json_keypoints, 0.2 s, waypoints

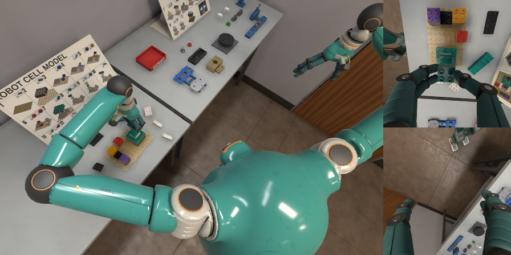R 334 -383 344, 1 0 -100, 40 92 0, 126, tips 0 -75 146, 12 74 147, -12 74 147. L 419 322 142, 0 -1 -100, 80 60 -1, 25, tips 0 20 145, 12 -22 146, -12 -22 146. Base. Camera 26 295 875, 38 -24 -89, -32 -94 12
{"right": {"points": [332.9, -383.0, 463.7, 304.5, -450.1, 343.6, 363.2, -316.3, 343.8], "thumb": [0.0, -74.9, 145.6], "index": [11.5, 73.6, 146.7], "middle": [-11.5, 73.6, 146.7]}, "left": {"points": [419.2, 323.1, 261.7, 437.1, 335.6, 141.6, 401.0, 308.7, 141.8], "thumb": [0.0, 19.6, 144.6], "index": [11.5, -22.4, 146.5], "middle": [-11.5, -22.4, 146.2]}, "base": [0.0, 0.0, 0.000]}

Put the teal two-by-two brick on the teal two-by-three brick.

{"right": {"points": [332.4, -383.0, 463.9, 304.0, -449.9, 343.7, 362.8, -316.1, 344.2]}, "left": {"points": [423.3, 315.9, 249.5, 435.4, 324.5, 129.5, 412.0, 305.7, 129.5], "thumb": [0.0, -11.6, 128.2], "index": [11.5, 4.5, 135.6], "middle": [-11.5, 3.5, 135.3]}, "base": [-0.1, 0.1, 0.000]}
